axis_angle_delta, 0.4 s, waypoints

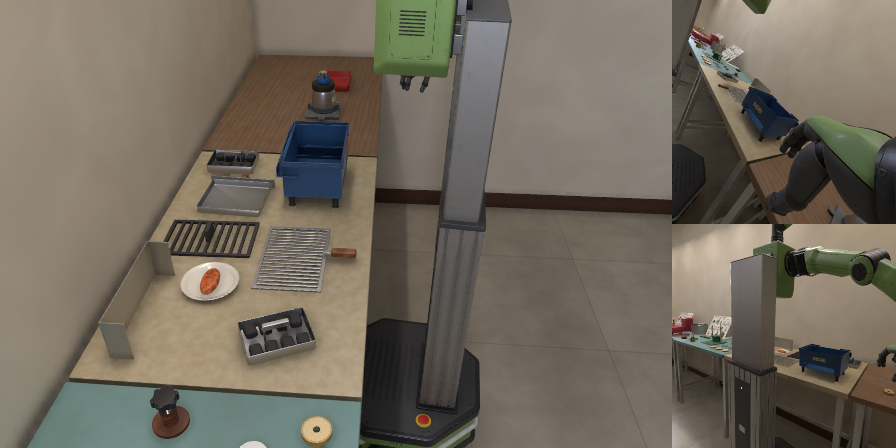R 65 -560 194, 21 26 -94, 67 66 33, 61, tips 15 9 124, 24 85 125, 6 85 125, -10 40 66. Base. Camera -33 1336 945, 16 -80 -57, -98 -19 -1

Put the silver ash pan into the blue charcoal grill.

position: -0.1 0.0 0.0; rotation: -0.91 0.35 -0.21 0.3; gripper: 6.1; thumb: 0.0 0.0 0.0; index: 0.0 0.0 0.0; middle: 0.0 0.1 0.0; ring: 0.0 0.0 0.0
base: 0.0 0.0 14.7
